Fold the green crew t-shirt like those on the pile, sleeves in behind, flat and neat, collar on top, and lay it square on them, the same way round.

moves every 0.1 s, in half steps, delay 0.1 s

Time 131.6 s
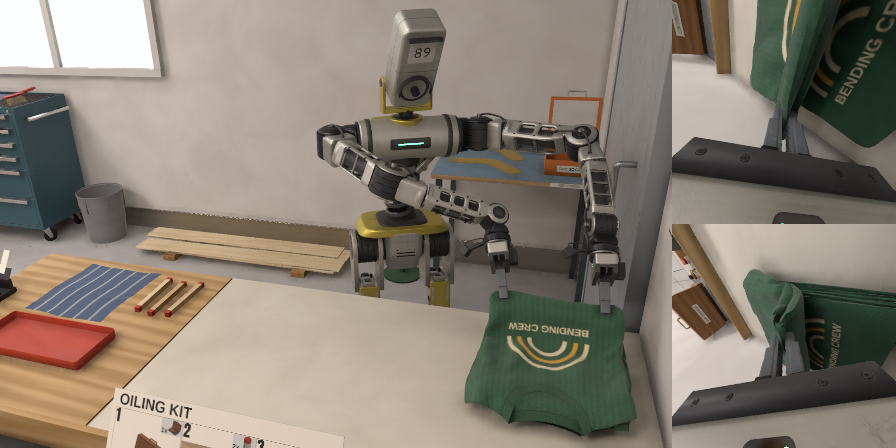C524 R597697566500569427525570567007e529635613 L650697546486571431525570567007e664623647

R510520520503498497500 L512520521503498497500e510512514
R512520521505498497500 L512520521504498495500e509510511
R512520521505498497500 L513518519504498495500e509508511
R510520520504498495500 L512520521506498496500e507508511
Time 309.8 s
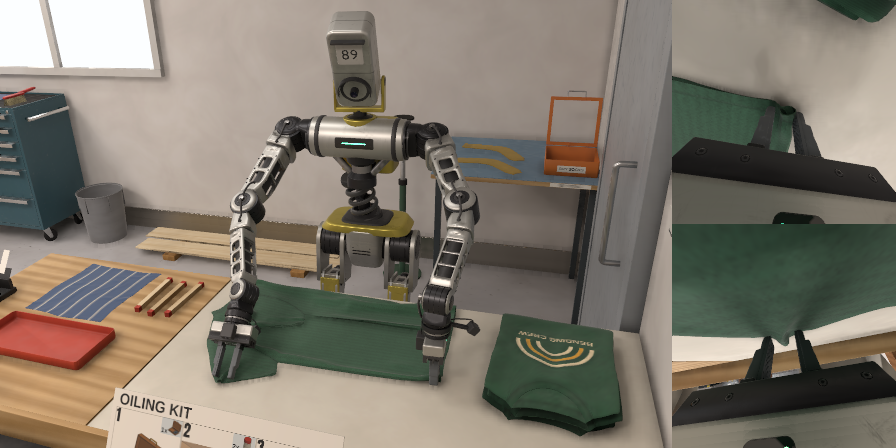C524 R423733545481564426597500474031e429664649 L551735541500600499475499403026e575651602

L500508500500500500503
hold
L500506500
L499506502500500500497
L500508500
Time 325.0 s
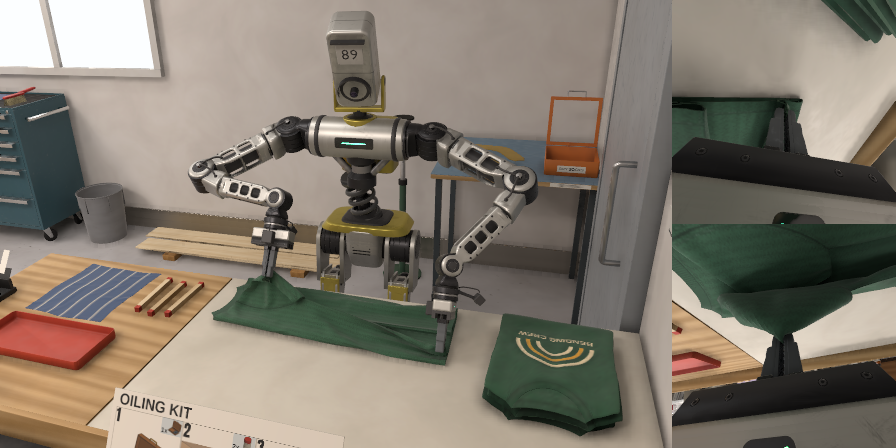C524 R444700612483583447595500470004e393649680 L558732563485587453474450417004e616643620

R474454424491498503500
R475470422492498504500
R476486425493498502500
R476498429494498500500
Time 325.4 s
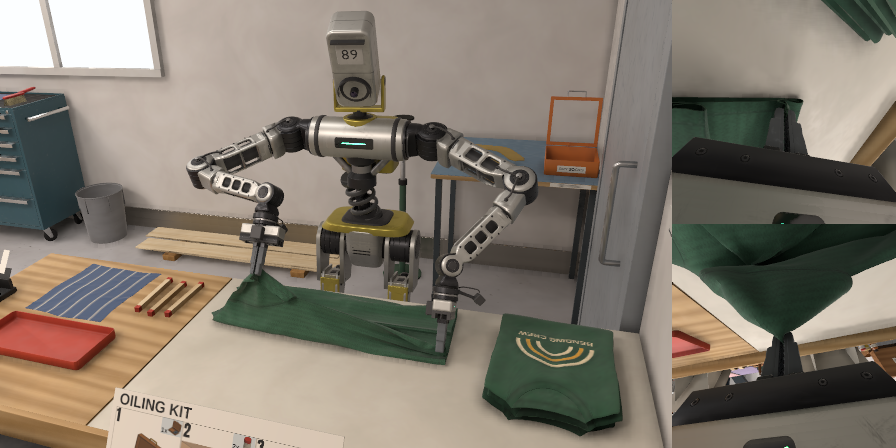C524 R439691596482579442596500471004e394644675 L558732563485587453474450417004e616643620

R479508434496498501500
R482514444496500501500
R487518456496500501500
R491516470
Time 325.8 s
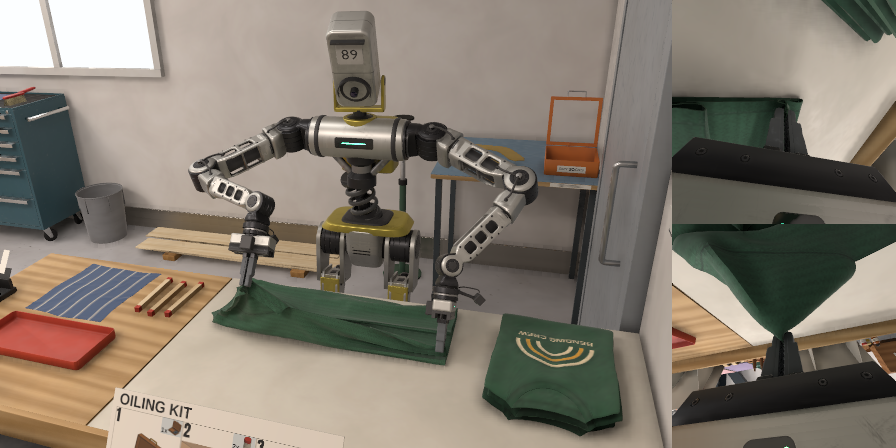C524 R434692581482577439596500472004e397645669 L558732563485587453474450417004e616643620

R493512481
R499506497
R505504512
R508506526502500501500e493496510
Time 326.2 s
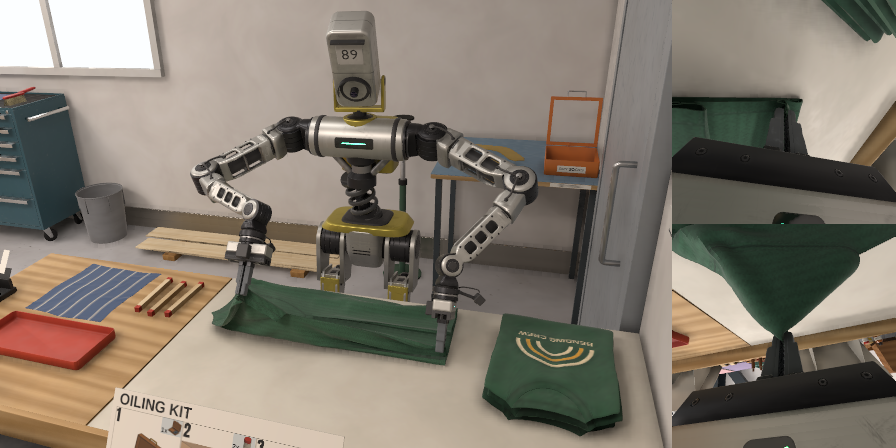C524 R433694577482577438596500472004e398647668 L558732563485587453474450417004e616643620

R511508537e491496514
R512512546503502499500
R514520553504502499500
R516524555504502499500
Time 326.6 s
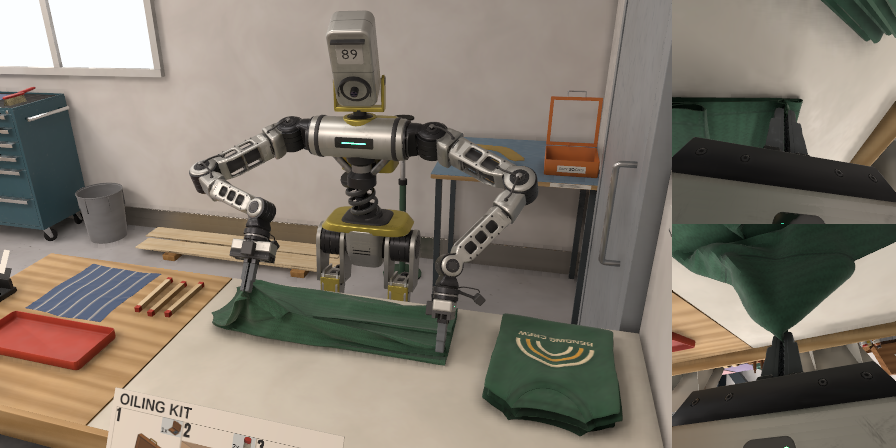C524 R435696585482577439596500472004e396647671 L558732563485587453474450417004e616643620

R518526556504502499500
R518534556504502499500
R518540554503502499500
R517546552503502499500
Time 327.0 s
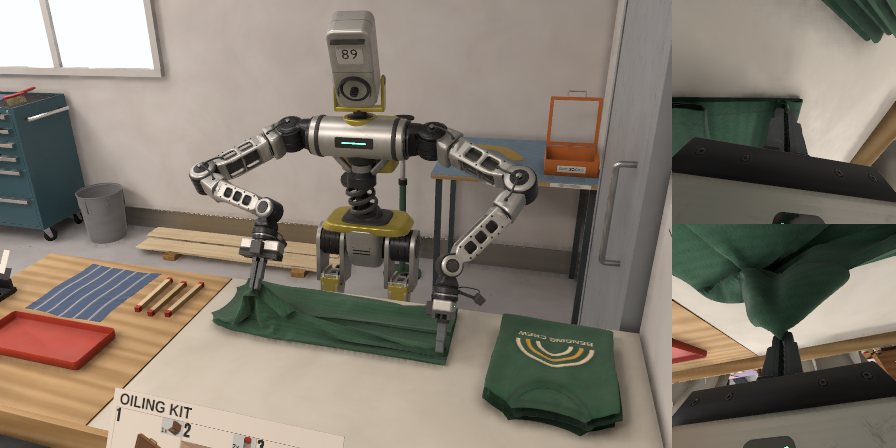C524 R439702597482579442596500471004e395650676 L558732563485587453474450417004e616643620

R514548547504502499500e500516515
R512552542
R511552537504500499500
R510554533505500497500
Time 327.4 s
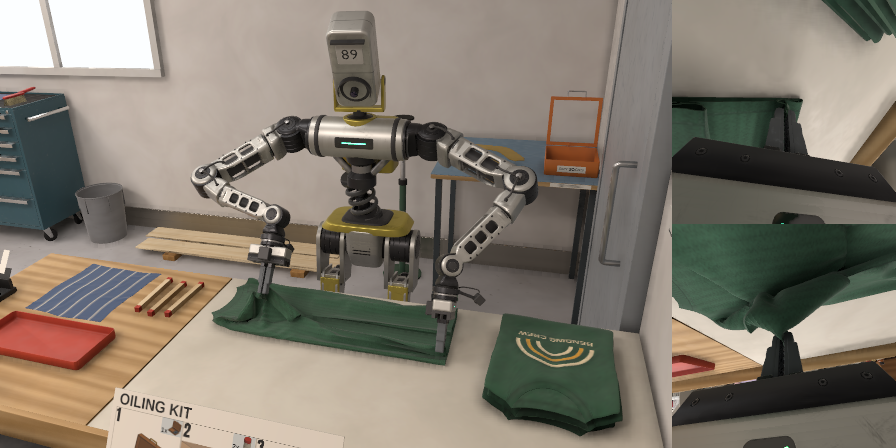C524 R442712607482581444595500469004e395654680 L558732563485587453474450417004e616643620

R510554528e506516506
R510550522503500499500e503494484
R508540515503500499500e501460452
R503530509e502446442
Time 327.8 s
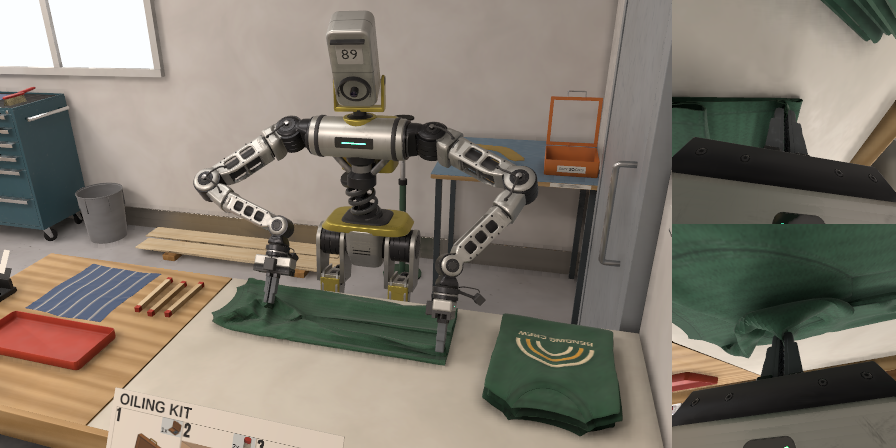C524 R444724613483582446595500469004e396656680 L558732563485587453474450417004e616643620

R498520506e505454453
R499510504e504476476
hold
hold
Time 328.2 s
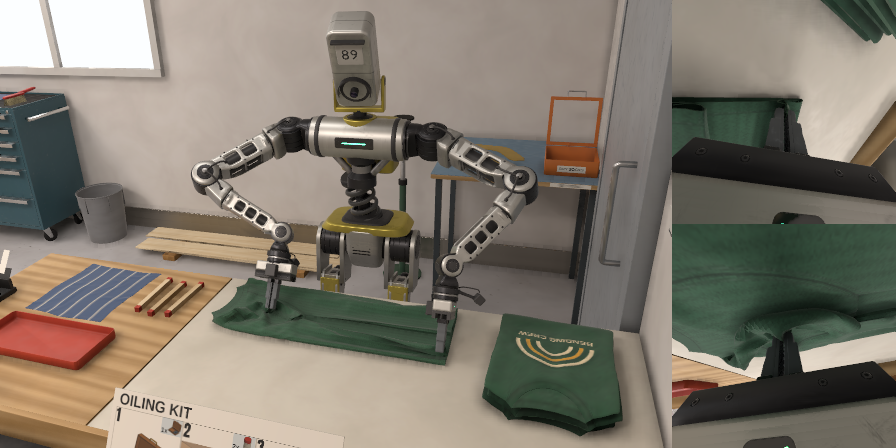C524 R444728614483583446595500469004e397648671 L558732563485587453474450417004e616643620

hold
R500500500500500500514 L500500500500500500510
hold
hold
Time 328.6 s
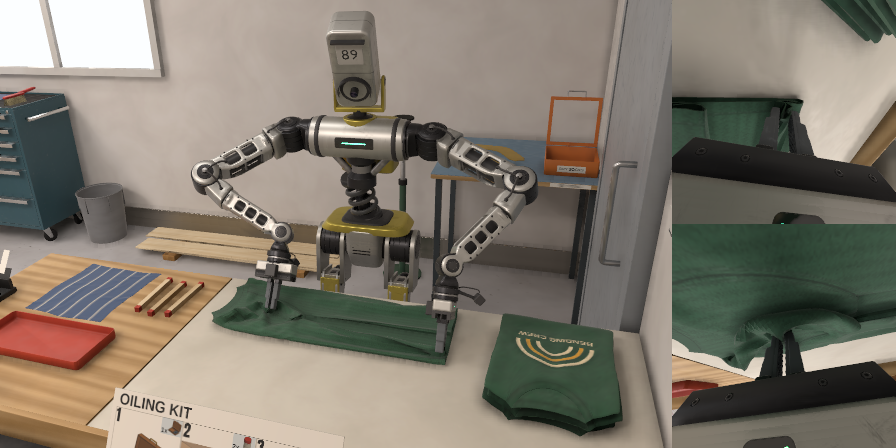C524 R444728615483583446595500469018e397647671 L558732563485587453474450417014e616643620

hold
R500498500500500500516 L500500500500500500508
R500494500
R500492500502500501503 L501500503
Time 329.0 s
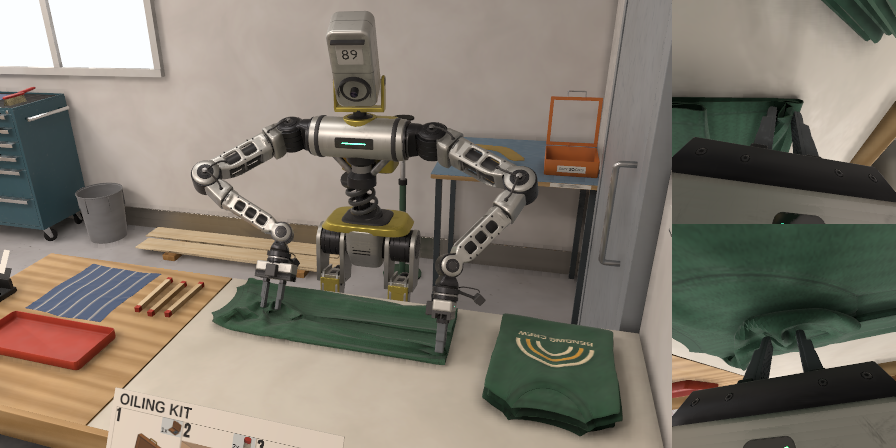C524 R444728615483583446595500469034e397647671 L558732563485587453474450417022e616643620

R499492502 L502500507
R501490504503500499500 L503500511503500499503
R502486507504500499500 L505498518505500497500
R501482509505500497500 L507496525507502498503
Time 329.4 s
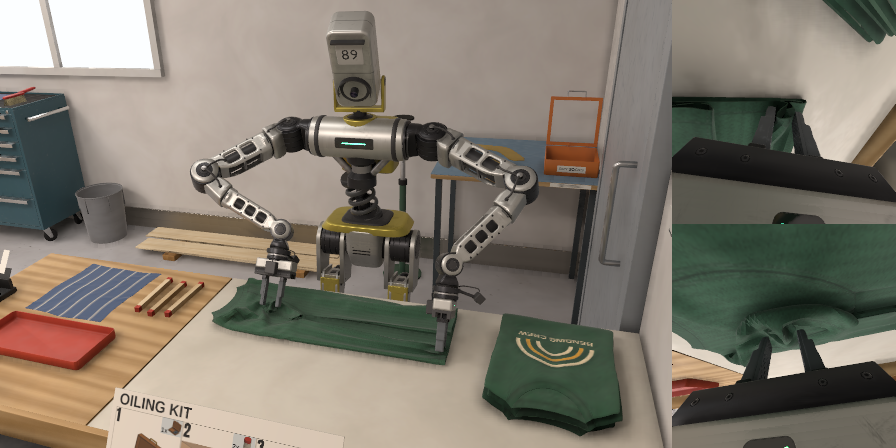C524 R444726615483584448595500469037e396646671 L558732565486587454474451417025e617643621

R501478511507500498500 L508494528509502499500
R498474512509500499500 L509494530509500497503
R496472511509500497500 L509494532512500495500
R491472514509500497503 L508494534514500496503
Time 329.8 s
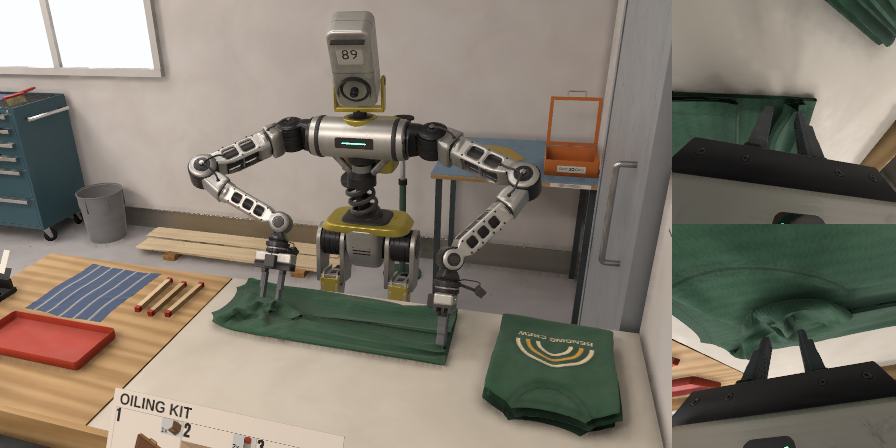C524 R444721618484587453595500470037e395643672 L560730571487591460472457414031e619641623

R484472516511500497500e484468518 L509492532516500495500
R478470516512500495500e484466522 L510490528516500495503
R477470514510500495500e486468525 L507484525514500494500
R479472512509500497500 L503478522514500494503
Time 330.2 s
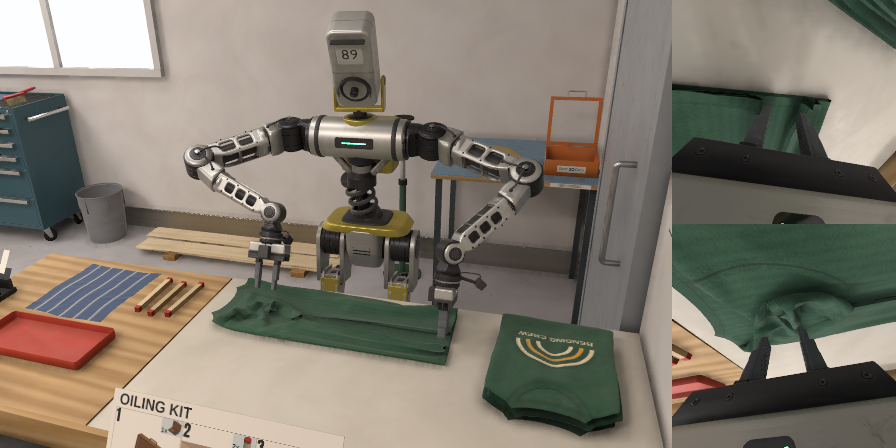C524 R441715621487591460595500470040e391637676 L562728577490595470471469410037e621639624

R480470508509500497500 L502470520516500495500
R481470507509500497500 L503462518516500497500
R482472505509500499500 L505454516514500496500
R484474503509500499500 L504452514514500496500
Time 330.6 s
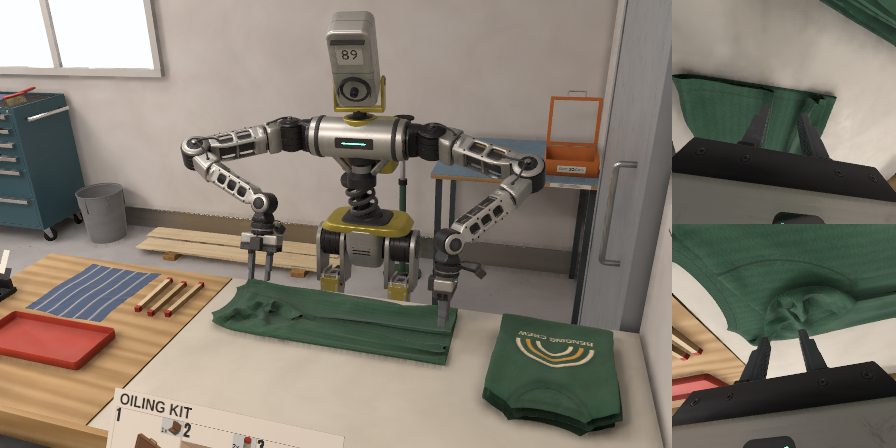C524 R436708623489593466595500470040e389631681 L563721582494598481470480407040e622636625

R487478502507500498500 L501456511514500496500e503480499
R489482501505500497500 L499464508509500497500e497482495
R491488501 L499472504507500498500
R496492501502500501500 L499484502505500497500
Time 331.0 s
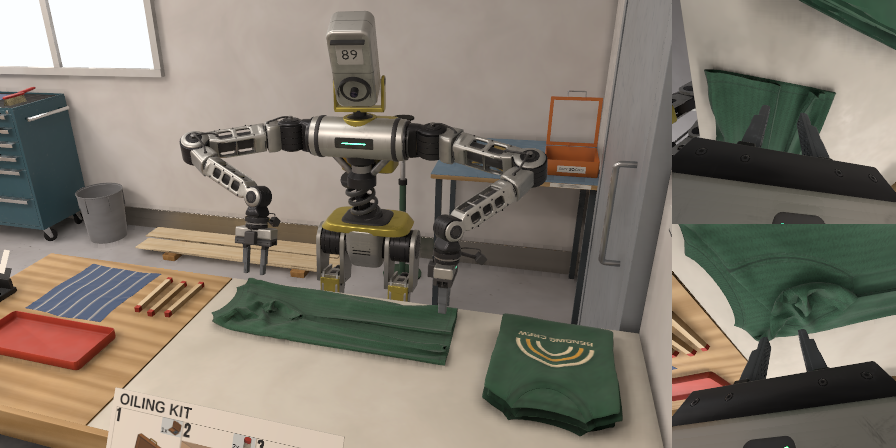C524 R434704623491595470595500470040e388628684 L563712584496599489470488406040e623632625

hold
hold
hold
hold
R501500498503500499500 L499500497500504500500
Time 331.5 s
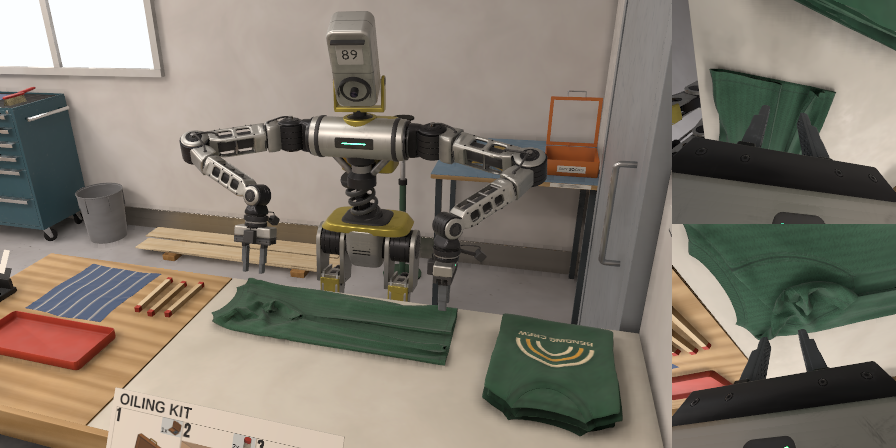C524 R434703623490595471595500470040e387628685 L563711584497599490469490405040e622631624

R502502494504500499500 L496500494502508501504
R503502490507498498500 L492500493504514501500
R504502489509498497503 L490500491504518499503
R505502485511496497500 L487500487504524499500
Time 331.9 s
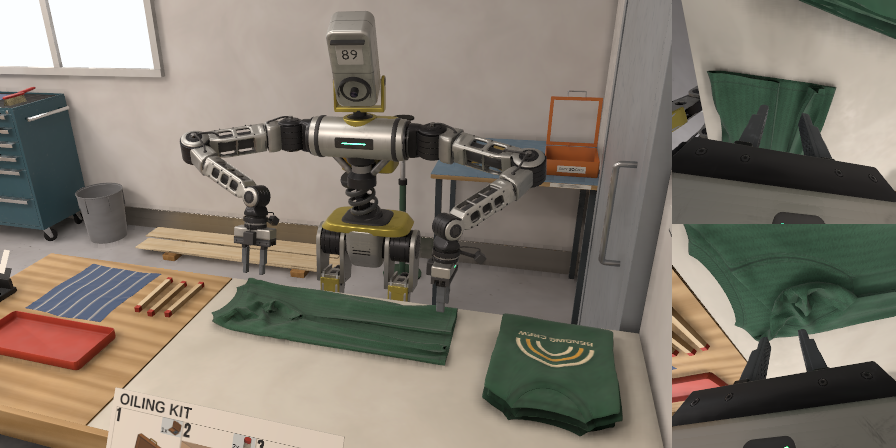C524 R434703622492596474596500471040e388627683 L562711583496600493462492408047e622632623

R507504483516496497500 L486502485506530500504
R509506480516496497500 L484504484509532499500
R509506480516496495500 L483504482509534499504
R509508480518496495500 L483504482507534498500
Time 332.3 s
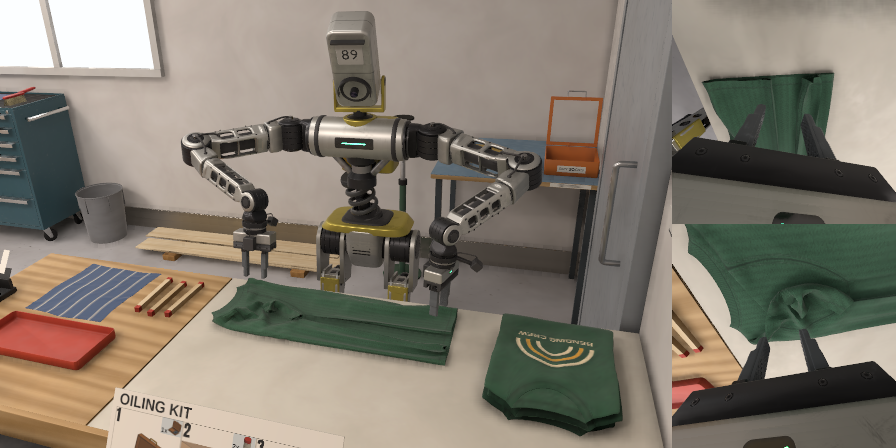C524 R436704618495599485596501473043e390627676 L558711580496600499443497418055e618632619

R507510479518496495503 L484504484506534500503
R506512481518494495500e521500461 L484506484508534501500
R506512481516494495500 L485506482509536499504
R507512479516496497500 L483508480509536499500
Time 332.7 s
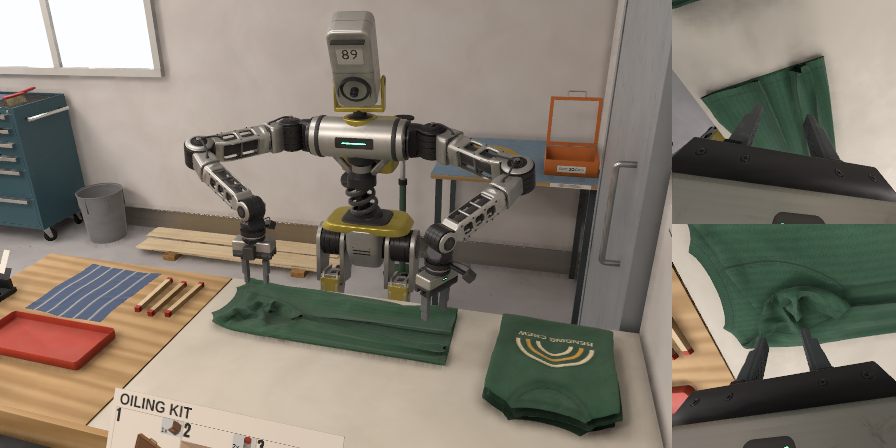C524 R437706614499600499597501477046e394627668 L555712576497600506424501435062e612633614

R506514481518496497500 L485508481509534499504
R504514480518496495500 L485508481508534501500
R504514480516496495500 L485510482506534500504
R504514480516494497503 L485510482507534498500
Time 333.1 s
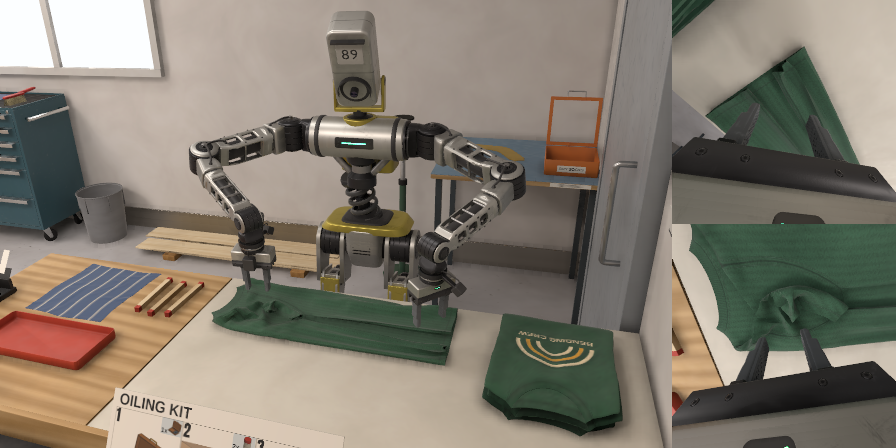C524 R438710609502599512598501480046e400629660 L552714572499599513410505457070e605635609

R506514481518494497500 L487510481509536499504
R506516481518496495500 L487512481509536499500
R504518480516496497500 L485512481508534501504
R503522478511496497500 L484516478508534502500
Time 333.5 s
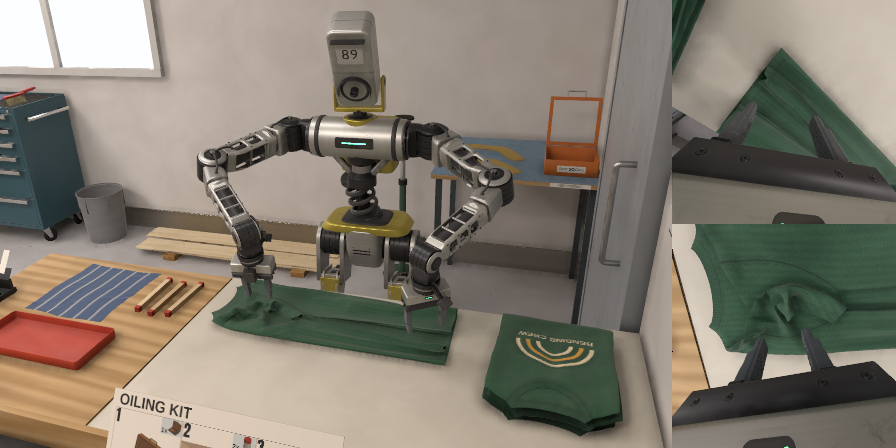C524 R439713605504597525599500484049e406633653 L548717568504598518402508483078e596637605

R502526475509496499500 L483520476507534504500
R500532473509498499500 L483528476508536507500
R502536475511498499500 L483532476508536507500
R502536480509498499500 L485532481508534507500
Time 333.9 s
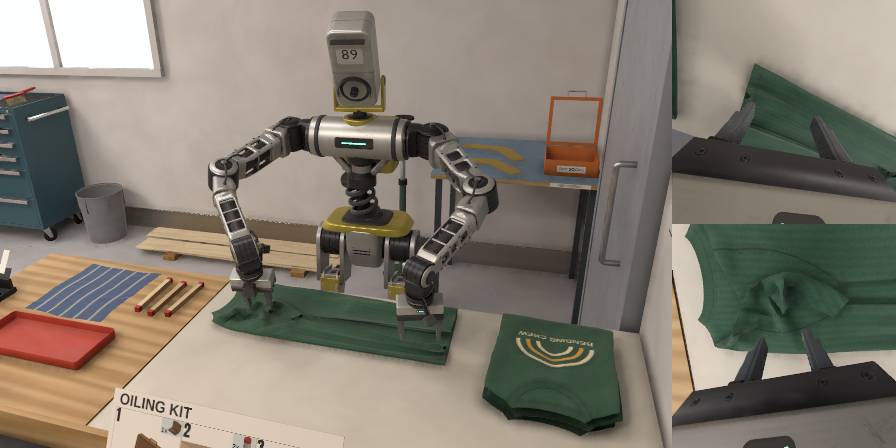C524 R440719600505594532599500486049e415638646 L545722563506597523400504509078e586641602

R502534486508496501500 L490532486506532506503
R500530494 L496530492505522504500
R500526500502500501500 L501526498502510501500
R499520502 L500520500
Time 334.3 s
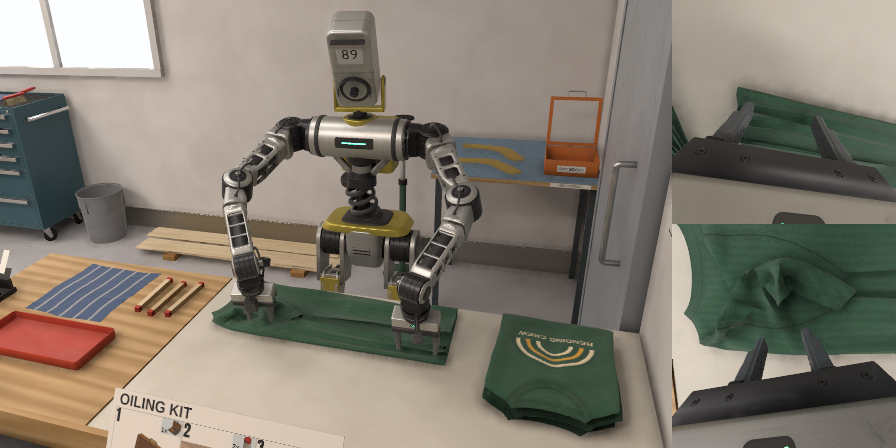C524 R440726598504593537599500488049e425645642 L543728560507596527404499528081e576646601

R501516504 L501518503
R501512504 L501514503
R501508503 L500508500
L500504500
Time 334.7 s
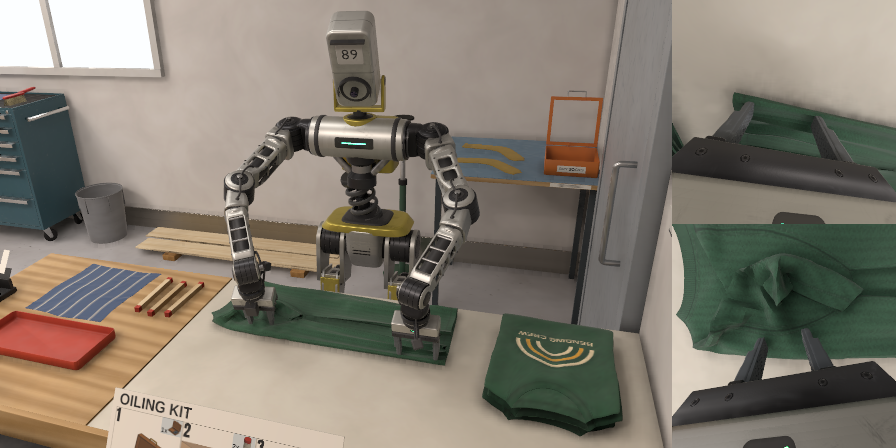C524 R440729598505593537599500488049e426647642 L543732561508596527404500528081e574648601

R500502500 L500502500500500500497
L500500500500500500496
hold
L500500500500500500503
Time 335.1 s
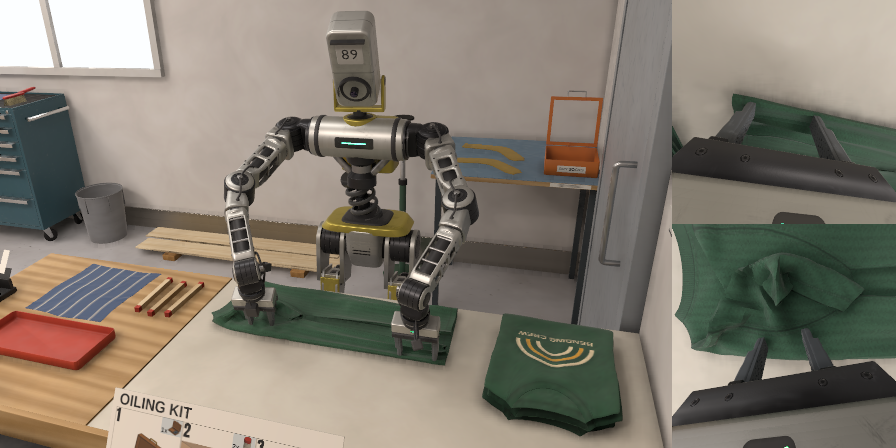C524 R440729598504593537599500487049e426647642 L543732561508596527404500529077e574649602

hold
hold
hold
R501500504 L501500503
R501502509 L501500504
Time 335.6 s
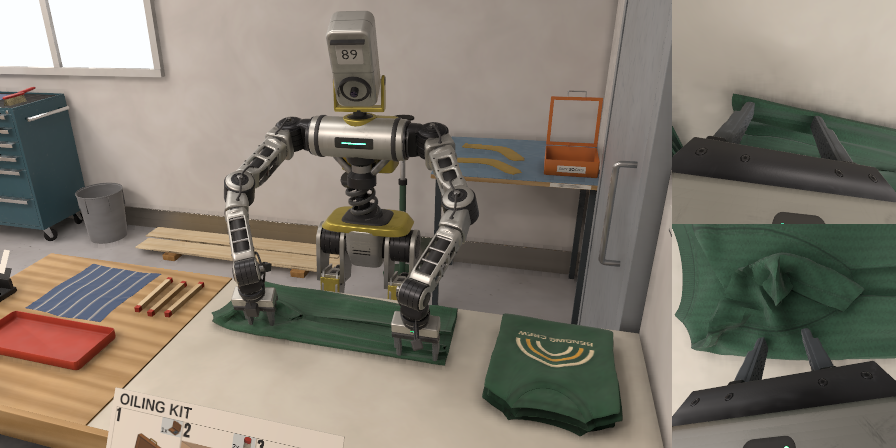C524 R440729599505593537599500487049e426647642 L543732561508596527404500529080e574649602

R500502513 L502502507
R503504518500498500500 L503502511
R503504522 L506504514
R502504526 L505504516
